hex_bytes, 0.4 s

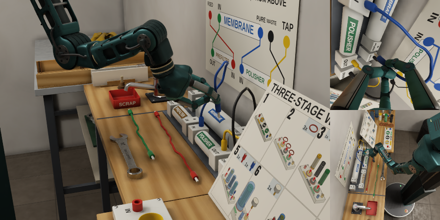R 117 376 1087, 84 52 15, 52 -85 7, 8, tips 0 18 128, 8 5 151, -8 5 151. Base. Camera 538, -1 34 94, 100 3 0

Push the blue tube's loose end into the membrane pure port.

7C88D3B0D7FB8117F8FFF800800800800800800800800800800800800
